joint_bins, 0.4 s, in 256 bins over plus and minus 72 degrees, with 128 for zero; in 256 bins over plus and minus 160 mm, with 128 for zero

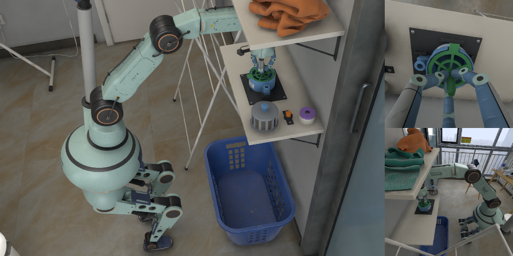R joints 0 28 58 1 82 -64, 581 9 86, 1 2 -100, 44 90 3, 8, tips 0 -9 146, 12 7 146, -12 7 146. Torso joints 154. Base. Camera 134 -1226 1245, 8 66 -75, 97 -21 -9

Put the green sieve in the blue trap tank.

128 128 129 128 127 128 13 128 124 131 133 131 132 123 131 132 128 128 128 128
